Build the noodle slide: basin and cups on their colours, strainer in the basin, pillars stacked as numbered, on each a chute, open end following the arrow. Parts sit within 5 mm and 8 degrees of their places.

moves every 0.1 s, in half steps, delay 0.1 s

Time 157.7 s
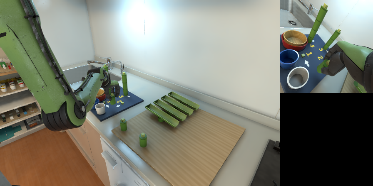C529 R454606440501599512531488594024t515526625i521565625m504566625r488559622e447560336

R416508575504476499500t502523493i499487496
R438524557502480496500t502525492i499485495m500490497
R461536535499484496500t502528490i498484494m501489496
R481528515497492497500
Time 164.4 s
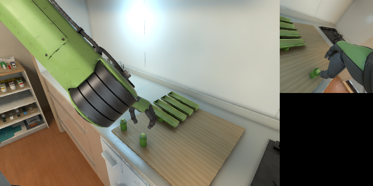C529 R501600370509600498595491469049t515515624i521579626m504579625r487579622e484531308

R500542500503508506500
hold
hold
hold
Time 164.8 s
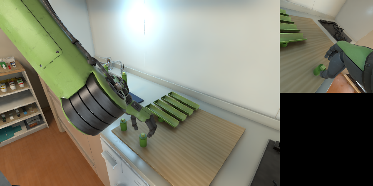C529 R501608370505600500593495464049t515515624i521579626m504579625r487579622e479536309

R499522499500502503500t500506500i500495500m500495500r500495500
R499546499498504507500
R497550500500504508500i500495500m500495500r500495500
R499538501500502506500t500504500i500494500m500495500r500494500
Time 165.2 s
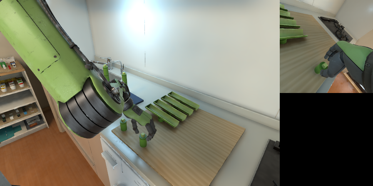C529 R500613370502600499592498462040t515520624i521574626m504575625r487575622e477539310

R500524500500502503500t500504500i500494500m500495500r500494500
Ri500494500m500495500r500494500
R500502500t500504500i500494500m500495500r500494500
Rt500504500i500494500m500495500r500494500
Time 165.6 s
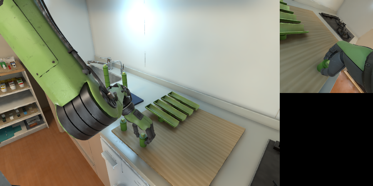C529 R500618370500600499592500461030t515524624i521568626m504569625r488568622e474541311

Rt500501500i500499500m500495500r500494500
Rt500502499i500498499m500499499r500495500
Rt501513497i500493498m500498499
Rt502523493i499487496m500495497
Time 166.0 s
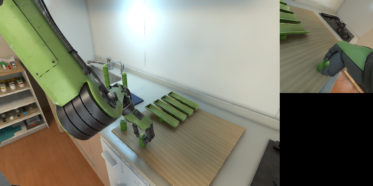C529 R500618370500600499592500461028t515523624i521565625m504566626r488561622e474541311

Rt502521494m500494498
Rt501520494i499487496m500493497r500499500
Ri499486496
R499500501
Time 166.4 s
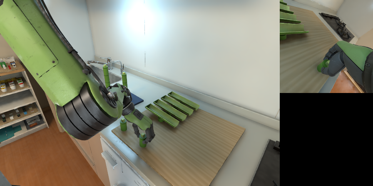C529 R500618370500600499592500461024t515527624i521565625m504566625r488560622e474541311

Rt502521494m501492498
hold
Rt502522493i500485495
Rt502523493m500492497
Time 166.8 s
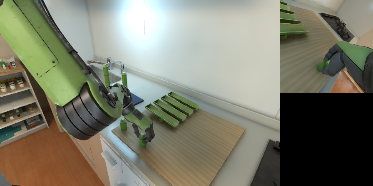C529 R500618370500600499592500461024t515526624i521565626m504566626r488560622e474541311

R497490500500498500500
R497472500499494499500t502524492i499485495
R493458513499486499500m501491497
R487452535500476500500t502525492i499484495
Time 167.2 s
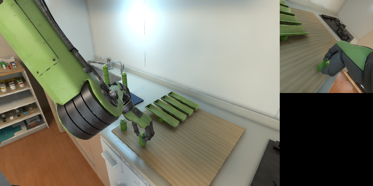C529 R500614370501600499593499464024t515527624i522564626m504566626r488560622e475540310

R480460558501468504500m501491496
R477478572503464509500t502526491i498484494
R477492577504462510500i498483494m500490496
R477498574503462509500
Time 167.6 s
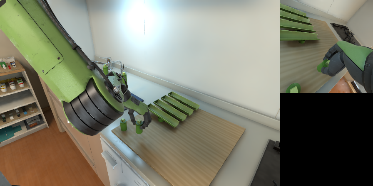C529 R496608382497600500599503486024t515527624i521564625m504566625r488560622e477540313

R476500573503462509500
R476500573501460507500
R476498570503460506500
R476498570503460503500
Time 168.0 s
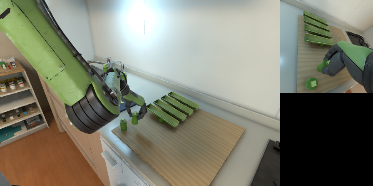C529 R491607397491600499599509514024t515527624i521564625m504566625r488560622e474545319

R473498570503460503500
R473498570504460502500
R470498570506460500500
R470498573504460499500
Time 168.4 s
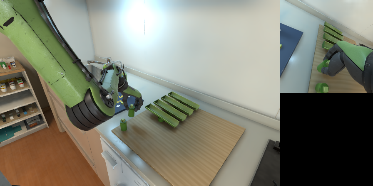C529 R486607412490600499590509542024t515527624i521564625m504566625r488560622e469550326

R467498576503460497500
R466498580504460496500
R464498584504460496500
R461498587504462496500
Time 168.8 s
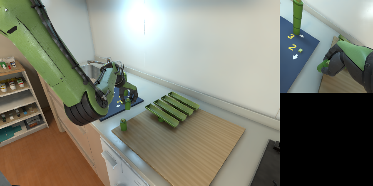C529 R479607427493600498575506566024t515527624i521564625m504566625r488560622e463554336

R458498592506462494500
R457502597507462493500
R463514586504464493500
R472532560502472493500
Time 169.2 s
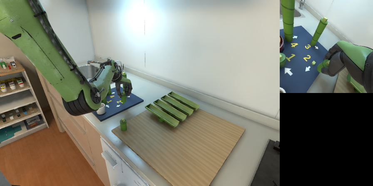C529 R471607447497600501555501584024t515527624i521564625m504566625r488560622e454558350

R484534532499482496500
R493520510500492497500
hold
hold
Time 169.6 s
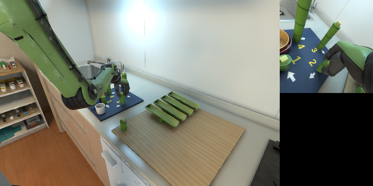C529 R468612453500600500545500589024t515527624i521564625m504566625r488560622e450558358

R500500500500500500500
hold
hold
hold
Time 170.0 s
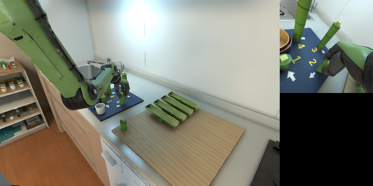C529 R468612453500600500545500589024t515527624i521564625m504566625r488560622e450558357

R497504500503500500500
R497506500
R499508501
R501508501
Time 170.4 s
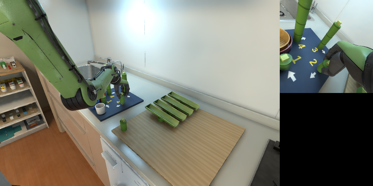C529 R468613453500600501545499589024t515527624i521564625m504566625r488560622e450558357

R500510500
R499510499
R499512499500500500500
R500514500t504526491
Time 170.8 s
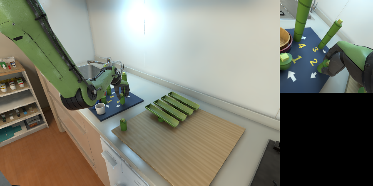C529 R468615453500600502544499590024t515527624i521564625m504566625r488560622e449558357

R500516500500500500500
R501518499
R501520499500500500500
R501520499
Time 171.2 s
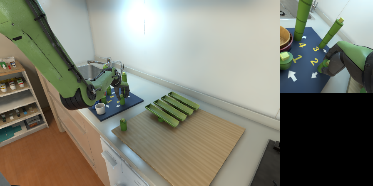C529 R468617453500600502544498590024t516527624i521564625m504566625r488560622e449558358

R501518499
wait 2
Rt501518495i499489496m500494498
R501512499t500504499i500497499m500499499
R501510499t500499500i500501500m500501500r500501500
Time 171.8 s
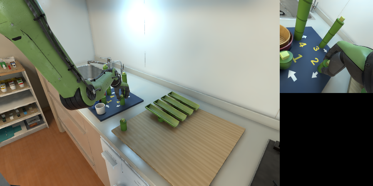C529 R468617453500600502544498590024t516526624i521564625m504566625r488560622e449558358

R501506499t500498500i500502500m500503500r500503500
R501490499t500497500i500504500m500504500r500504500
R500466497t500496500i500507500m500505500r500508500
R500440494501502499500t500490500i500513500m500510500r500513500
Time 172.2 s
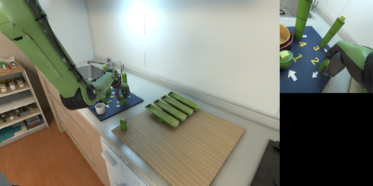C529 R468618453499600502544499590029t516524624i521567625m503569625r488562622e449558358

R500428486503504497500t500492500
R505438456503506497500i500506500r500511500
R510458421500506497500
R513480398499506496500
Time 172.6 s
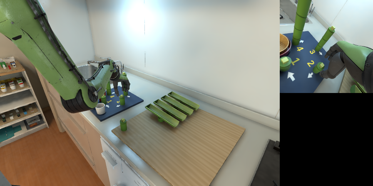C529 R469605449501600503546496588049t515515624i521579625m503578625r487575622e452558352

R514492393500504497500
R514500393503502497500
R515500394
R515500394501498499500
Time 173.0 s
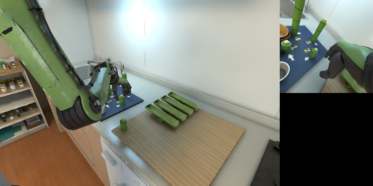C529 R472602428504600504549495587049t515514624i521579625m503578625r487579622e460555330

R514500393500496500500
R514502393497490500500
R512508403496486501500
R509524428496488504500
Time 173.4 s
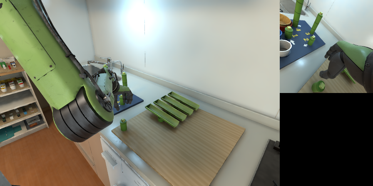C529 R475602406504600505546494589049t515514624i521579625m503578625r487579622e474541310

R504538458
R502530482
R500514494499500501500
R499502499
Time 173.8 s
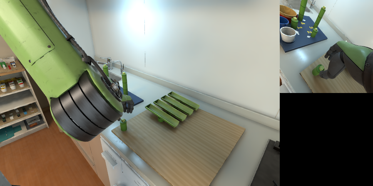C529 R476607396502600503541497591049t515514624i521579625m503578625r487579622e478534303

hold
R499504499t500505501i500496500m501497501r500495500
R497524497t500506501i500495500m501496501
R496544496i500495500m500495500r500494500
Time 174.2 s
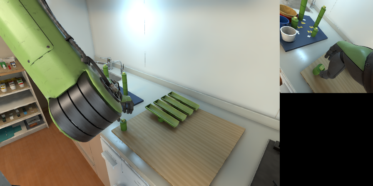C529 R476608395501600503541497591048t515515624i521578625m504578625r487578622e477534303

R497548497500498500500t499505500i500495500m500495500r500494500
R499538499500498500500t499505500i500495500m500494500r500494500
R500524500t500505500i500495500m500495500r500494500
R500512500t500505500i500495500m500495500r500494500
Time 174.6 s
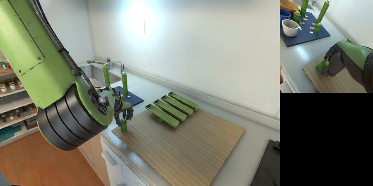C529 R476616395501600502540498591035t515522625i521571625m504572625r487570622e471539303

Rt500506500i500495500m500495500r500494500
Rt500501500i500494500m500495500r500494500
Rt500507498i500497499m500499499r500497500
Rt502518495i499492498m500496498
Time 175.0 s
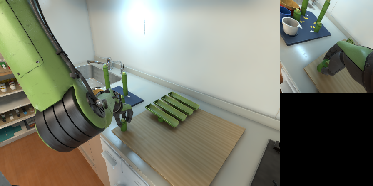C529 R476618395501600502540498591027t515525625i521567626m504567626r487563622e470540303

Rt503529490i499488495m500494497
Rt503529490i499484495m500492497
R499498501t503528490i499483495m501490497r500499500
R499484501i499482494m501489496
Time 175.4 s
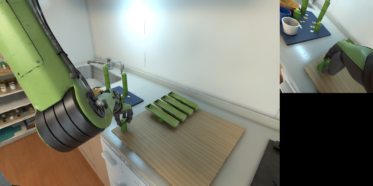C529 R476618395501600502540498591024t515528624i521567625m503568625r487562622e470540303

R498466504t502527490
R497450517500502497500
R494446534500506497500
R490452562503508497500
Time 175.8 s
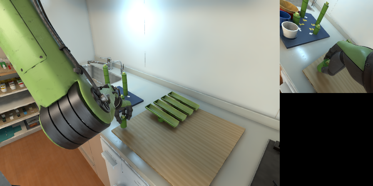C529 R475612396502600502541497591024t515528624i521567625m504567625r488561622e473538304

R487462585503510497500
R484470599503510497500
R485472603500508497500
R485474603
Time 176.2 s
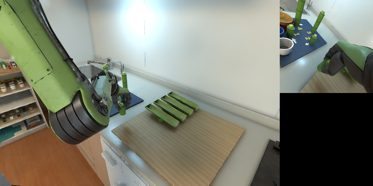C529 R473604411504600504547495588024t515528624i521567625m504567625r488561622e468547314

R488474600499502501500
R488474600
R489474602499500501500
R488478600500496503500
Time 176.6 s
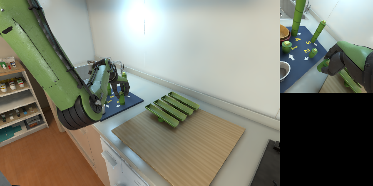C529 R470599432504600503549496587024t515528624i521567625m504567625r488561622e459556335

R490484593501496501500
R493506568501496501500
R498524541500496503500
R501524516
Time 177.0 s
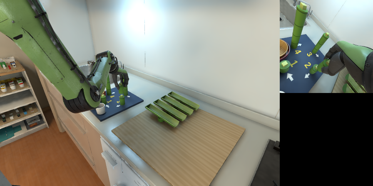C529 R468596451502600503547497588024t515528624i521567625m504567625r488561622e453558354

R500510503
hold
hold
hold
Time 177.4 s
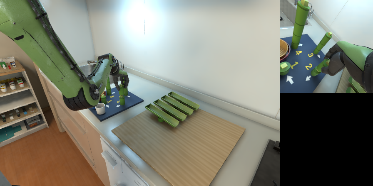C529 R468599453502600502546497589024t515528624i521567625m504567625r488561622e452558356

R499504499501496499500
R497508497503494497500
R497508497
R497508497
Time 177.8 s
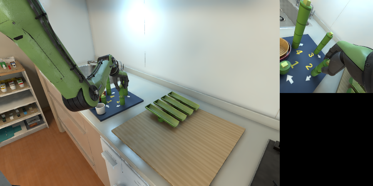C529 R468600453503600504544495590024t515528624i521567625m504567625r488561622e452558355

R499508499500498500500
R500510500
R500512500
R501512499
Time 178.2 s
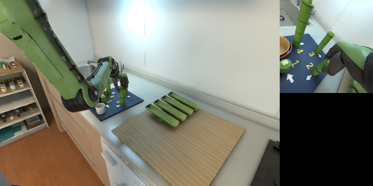C529 R468602453503600504543495590024t515528624i521567625m504567625r488561622e451558355

R501514499
R501516499
R501520499t501527490
R503522497
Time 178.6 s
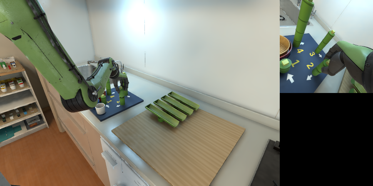C529 R468603453503600505543495590024t515528624i521566625m504567625r488561622e451558355

R502522496
hold
R501514499497500500500
hold
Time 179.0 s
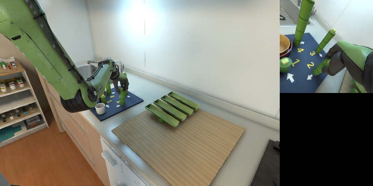C529 R468605453503600505543495590024t514528624i521566625m504567625r488561622e451558355

hold
R501512499t502521493i500487496m501492497
R501510499t501507498i500496499m500497499
Rt500499500i500501500m500501500r500501500
R500504497t500498500i500502500m500502500r500503500
R500490497t500497500i500503500m500503500r500504500
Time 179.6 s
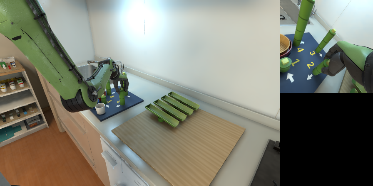C529 R468605453503600504543495590026t514527624i521567625m504568625r488561622e451558355

R501468499499502499500t500496500i500504500m500504500r500505500
R508444503499502496500t500488500i500512500m500511500r500513500
R520430506497504494500t501490500i500510500m500508500
R541428514493506490500i500506500r500511500
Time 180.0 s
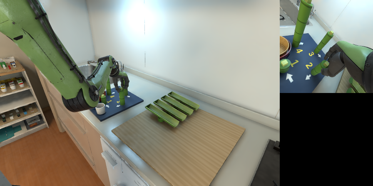C529 R469599452504600503543496590037t514522624i521573625m504574625r487568622e452558355

R562432521492508489500r500506499
R574434526490510487500
R580436523490510487500r500502500
R580436523490508487500
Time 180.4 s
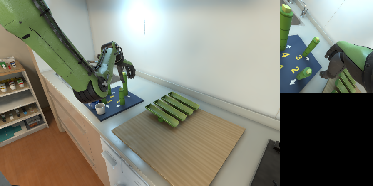C529 R480585456511599497548497588050t515514624i521579625m504579625r487579621e459553363

R576438521492508489500
R566446520493506490500
R552458514495504491500
R531476506496502496500
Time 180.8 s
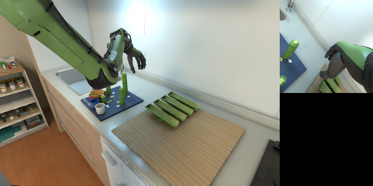C529 R495573460519598491553498585050t515514624i521579625m504579625r487580622e467546373

hold
R501498499
hold
B500500499
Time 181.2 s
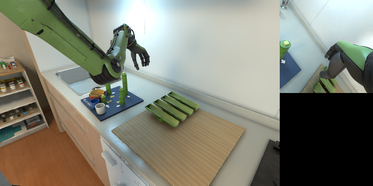C529 R499570461521597488554499584050t515514624i521579625m504579625r487580622e469544376

B500500490
B500500473
R503500497 B500500454
B500500441
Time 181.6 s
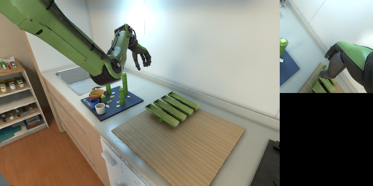C529 R503570458521597488556498583050t515514624i521579625m504579625r487580622e470544373

B500500435
R500500497 B500500436
R497500500500500500500 B500500445
B500500459
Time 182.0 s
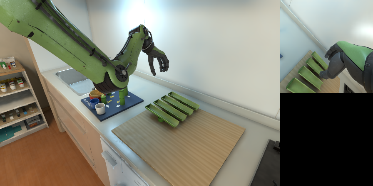C529 R525570434518597484570498572050t515514624i521579625m504579625r487580622e477544357

B500500478
hold
R498498503
hold
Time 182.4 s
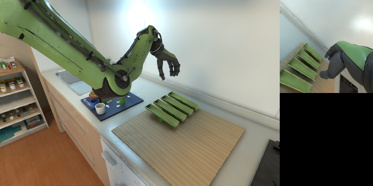C529 R532570422517597483575498566050t515514624i521579625m504579625r487580622e479544349

R499500502
hold
hold
hold
